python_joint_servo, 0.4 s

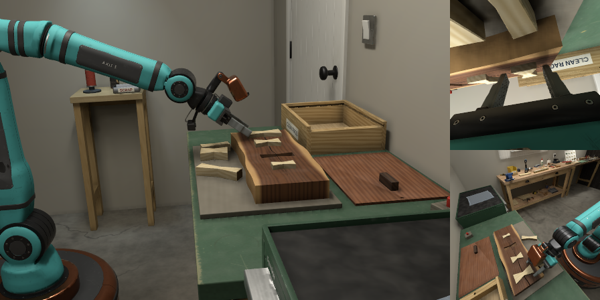R joints -18 -8 119 6 16 -7, 699 211 78, 75 27 -61, -34 94 -1, 61. Camera 987 -1041 411, -26 92 -29, 97 26 -4
arm.servo_j([-0.310, -0.133, 2.080, 0.098, 0.279, -0.124])
arm.gripper.move(0.061)

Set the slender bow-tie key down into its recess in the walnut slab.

arm.servo_j([-0.265, -0.252, 2.147, 0.411, 0.368, -0.497])
